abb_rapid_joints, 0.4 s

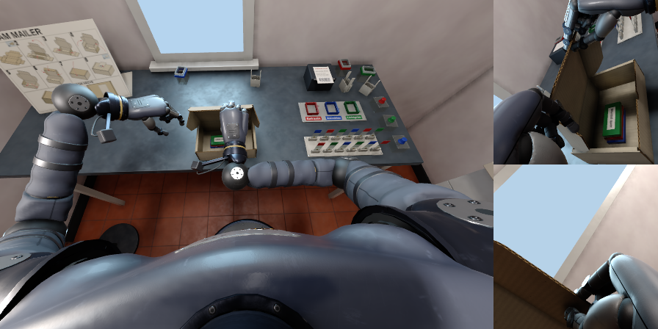R joints 36 18 -84 114 -62 -92 81, 495 4 985, 89 -5 -46, 46 -3 89, 0, tips 15 45 121, 17 57 127, 7 44 67, -10 40 59, -21 40 54. L joints 22 43 -14 114 80 -76 -33, 475 188 952, 9 -19 -98, -41 89 -21, 27, tips 15 -18 125, 15 -76 125, 6 -43 74, -10 -40 66, -21 -39 59. Torso joints 708. Base. Camera 108 -7 1397, 43 -5 -90, -12 -99 0
T_ROB_R: MoveAbsJ [36.3,17.8,-84.2,114.3,-61.6,-91.6,81.4], vmax, fine, tool0;
T_ROB_R: g_MoveTo 0.0;
T_ROB_R: Set_thumb [15.4,45.3,121.3];
T_ROB_R: Set_index [16.7,57.5,126.9];
T_ROB_R: Set_middle [6.6,44.0,67.2];
T_ROB_R: Set_ring [-9.8,40.1,59.4];
T_ROB_R: Set_little [-21.3,39.9,53.9];
T_ROB_L: MoveAbsJ [21.7,43.2,-14.0,113.7,79.7,-76.0,-32.6], vmax, fine, tool0;
T_ROB_L: g_MoveTo 27.4;
T_ROB_L: Set_thumb [14.8,-17.5,124.6];
T_ROB_L: Set_index [15.4,-76.4,125.4];
T_ROB_L: Set_middle [6.1,-43.4,74.0];
T_ROB_L: Set_ring [-9.6,-40.4,65.8];
T_ROB_L: Set_little [-20.7,-39.2,59.4];
Set_torso [707.9];
Set_base [0.0,0.0,0.0];

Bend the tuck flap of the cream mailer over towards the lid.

T_ROB_R: MoveAbsJ [35.6,18.1,-85.7,111.1,-65.1,-90.8,84.7], vmax, fine, tool0;
T_ROB_R: Set_thumb [16.3,47.6,120.7];
T_ROB_R: Set_index [19.0,38.0,119.4];
T_ROB_R: Set_middle [6.6,45.0,62.6];
T_ROB_R: Set_ring [-9.8,41.4,56.8];
T_ROB_R: Set_little [-21.6,41.6,50.8];
T_ROB_L: MoveAbsJ [21.9,43.1,-14.1,113.5,79.7,-76.1,-32.6], vmax, fine, tool0;
T_ROB_L: g_MoveTo 27.3;
T_ROB_L: Set_thumb [14.7,-17.6,124.7];
T_ROB_L: Set_index [15.5,-76.2,125.4];
T_ROB_L: Set_middle [6.0,-43.5,73.9];
T_ROB_L: Set_little [-20.4,-39.2,59.4];
